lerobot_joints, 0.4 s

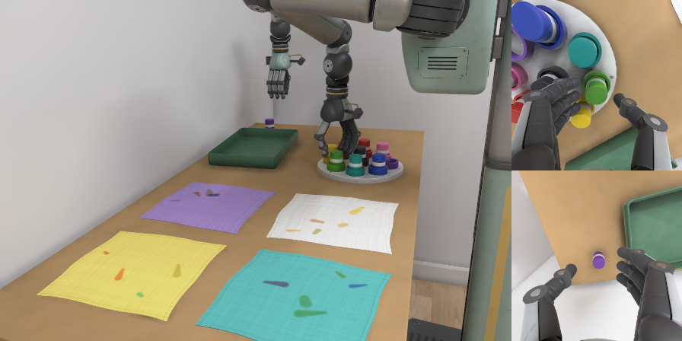R joints 110 36 -129 65 -72 26 27, 642 -390 158, 0 0 -100, 0 100 0, 61, tips 0 -40 145, 23 39 147, 0 38 147, -23 38 147. L joints 100 3 -111 124 -67 -3 80, 319 -14 73, 0 0 -100, 61 79 0, 51, tips 0 35 145, 23 -32 146, 0 -33 146, -23 -33 147. Torso joints 749. Base. Camera -30 1188 443, 42 -84 -33, -90 -44 -4
{"right_j1.pos": 110.3, "right_j2.pos": 35.9, "right_j3.pos": -129.4, "right_j4.pos": 64.6, "right_j5.pos": -72.2, "right_j6.pos": 25.9, "right_j7.pos": 27.2, "right_grip.pos": 48, "right_thumb_x.pos": 0.0, "right_thumb_y.pos": -40.3, "right_thumb_z.pos": 145.1, "right_index_x.pos": 23.0, "right_index_y.pos": 38.6, "right_index_z.pos": 146.6, "right_middle_x.pos": 0.0, "right_middle_y.pos": 38.4, "right_middle_z.pos": 146.8, "right_ring_x.pos": -23.0, "right_ring_y.pos": 38.4, "right_ring_z.pos": 146.6, "left_j1.pos": 100.2, "left_j2.pos": 3.5, "left_j3.pos": -111.1, "left_j4.pos": 123.8, "left_j5.pos": -67.4, "left_j6.pos": -3.0, "left_j7.pos": 80.1, "left_grip.pos": 40, "left_thumb_x.pos": 0.0, "left_thumb_y.pos": 35.1, "left_thumb_z.pos": 144.9, "left_index_x.pos": 23.0, "left_index_y.pos": -32.1, "left_index_z.pos": 146.0, "left_middle_x.pos": 0.0, "left_middle_y.pos": -33.1, "left_middle_z.pos": 146.3, "left_ring_x.pos": -23.0, "left_ring_y.pos": -32.7, "left_ring_z.pos": 146.6, "t1.pos": 748.7, "forward.pos": 0.0, "left.pos": 0.0, "turn_left.pos": 0.0}

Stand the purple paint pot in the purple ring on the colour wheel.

{"right_j1.pos": 107.1, "right_j2.pos": 31.3, "right_j3.pos": -130.7, "right_j4.pos": 56.0, "right_j5.pos": -71.3, "right_j6.pos": 29.0, "right_j7.pos": 24.3, "right_grip.pos": 49, "right_thumb_x.pos": 0.0, "right_thumb_y.pos": -40.7, "right_thumb_z.pos": 145.1, "right_index_x.pos": 23.0, "right_index_y.pos": 39.2, "right_index_z.pos": 146.7, "right_middle_x.pos": 0.0, "right_middle_y.pos": 38.7, "right_middle_z.pos": 146.8, "right_ring_x.pos": -23.0, "right_ring_y.pos": 38.7, "right_ring_z.pos": 146.6, "left_j1.pos": 106.9, "left_j2.pos": 11.2, "left_j3.pos": -105.9, "left_j4.pos": 130.6, "left_j5.pos": -69.9, "left_j6.pos": 4.3, "left_j7.pos": 74.1, "left_grip.pos": 40, "left_thumb_x.pos": 0.0, "left_thumb_y.pos": 35.0, "left_thumb_z.pos": 145.0, "left_index_x.pos": 23.0, "left_index_y.pos": -31.8, "left_index_z.pos": 145.9, "left_middle_x.pos": 0.0, "left_middle_y.pos": -33.8, "left_middle_z.pos": 146.4, "left_ring_x.pos": -23.0, "left_ring_y.pos": -32.6, "left_ring_z.pos": 146.6, "t1.pos": 748.6, "forward.pos": 0.1, "left.pos": 0.1, "turn_left.pos": 0.0}
